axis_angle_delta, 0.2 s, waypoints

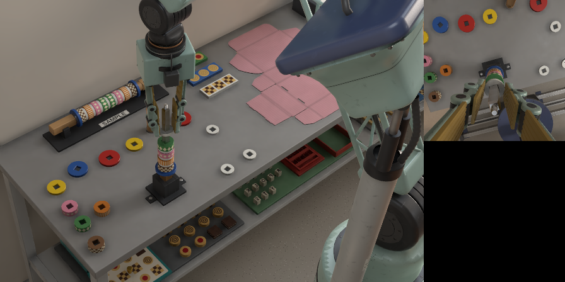R 621 113 253, -1 0 -100, -39 -92 0, 37. Base. Camera -367 886 1463, 51 -48 -71, -65 -76 4

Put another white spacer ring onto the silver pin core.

position: 0.0 0.0 -2.9; rotation: -0.03 -0.54 -0.84 0.6; gripper: 3.1
base: 0.0 0.0 0.0
